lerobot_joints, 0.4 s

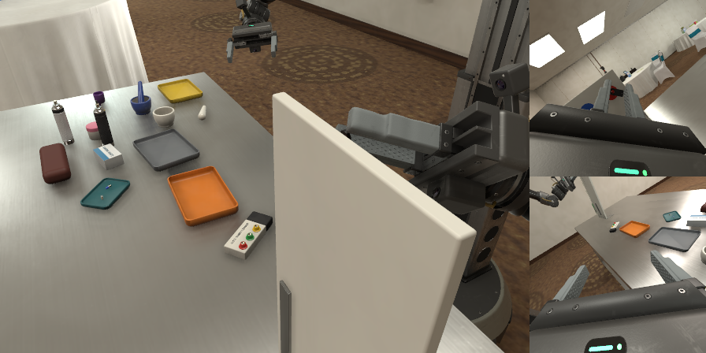R joints 11 62 -49 81 -13 43 -137, 454 -365 171, 47 84 -28, 85 -52 -12, 110. L joints 50 42 -94 45 62 24 -134, 718 408 362, 83 -47 29, -10 -64 -76, 24. Torso joints 943. Camera 925 653 531, -36 -74 -56, -89 46 -3
{"right_j1.pos": 11.1, "right_j2.pos": 61.6, "right_j3.pos": -49.2, "right_j4.pos": 81.0, "right_j5.pos": -12.5, "right_j6.pos": 42.9, "right_j7.pos": -137.0, "right_grip.pos": 100, "left_j1.pos": 50.0, "left_j2.pos": 42.2, "left_j3.pos": -93.8, "left_j4.pos": 45.0, "left_j5.pos": 61.5, "left_j6.pos": 24.4, "left_j7.pos": -134.4, "left_grip.pos": 22, "t1.pos": 943.2}

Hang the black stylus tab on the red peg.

{"right_j1.pos": 11.1, "right_j2.pos": 61.6, "right_j3.pos": -49.2, "right_j4.pos": 81.0, "right_j5.pos": -12.5, "right_j6.pos": 42.9, "right_j7.pos": -137.0, "right_grip.pos": 100, "left_j1.pos": 49.9, "left_j2.pos": 39.7, "left_j3.pos": -91.6, "left_j4.pos": 40.1, "left_j5.pos": 60.8, "left_j6.pos": 26.8, "left_j7.pos": -132.9, "left_grip.pos": 0, "t1.pos": 943.2}
